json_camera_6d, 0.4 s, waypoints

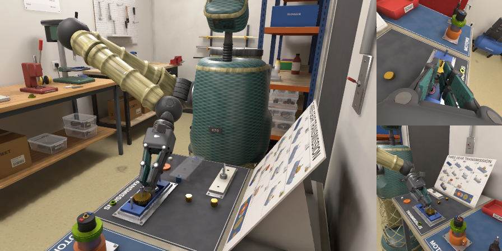R -108 145 701, -21 85 -49, -96 -9 25, 13. Camera 429, 1 -95 -32
{"arm": {"position": [-0.108, 0.145, 0.701], "rotation": [-0.165, -0.524, -0.836, -0.965, -0.091, 0.247], "gripper": 0.013}}

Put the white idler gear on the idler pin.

{"arm": {"position": [-0.108, 0.147, 0.702], "rotation": [-0.165, -0.523, -0.836, -0.965, -0.091, 0.247], "gripper": 0.023}}
